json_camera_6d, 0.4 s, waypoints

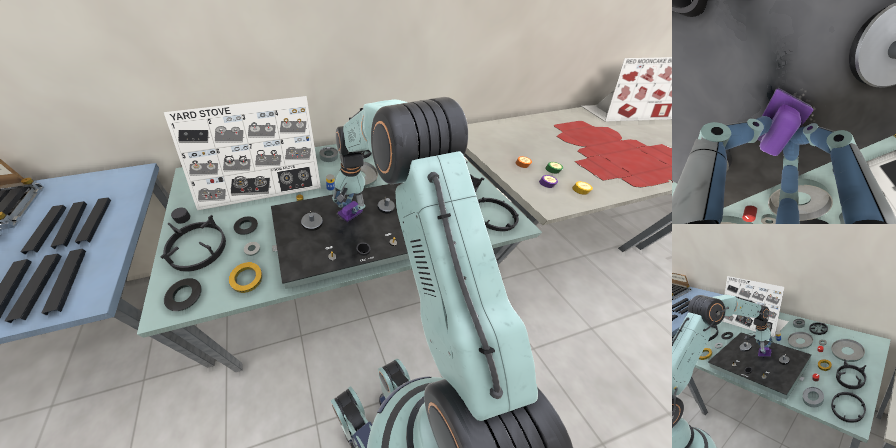R 46 -60 852, 2 66 75, -65 -57 51, 17, tips 0 -23 144, 5 12 140, -4 12 140. Base. Head -28 49. Camera 684, 0 -65 -76
{"arm": {"position": [0.046, -0.060, 0.852], "rotation": [-0.762, 0.495, -0.418, -0.647, -0.565, 0.512], "gripper": 0.017, "thumb": [0.000, -0.023, 0.144], "index": [0.005, 0.012, 0.140], "middle": [-0.004, 0.012, 0.140]}, "base": [0.000, 0.000, 0.000], "head": [-0.483, 0.863]}

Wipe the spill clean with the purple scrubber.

{"arm": {"position": [0.078, -0.052, 0.854], "rotation": [-0.762, 0.490, -0.422, -0.647, -0.560, 0.518], "gripper": 0.030, "thumb": [0.000, 0.015, 0.118], "index": [-0.024, -0.013, 0.108], "middle": [0.023, -0.013, 0.108]}, "base": [0.000, 0.000, 0.000], "head": [-0.483, 0.863]}
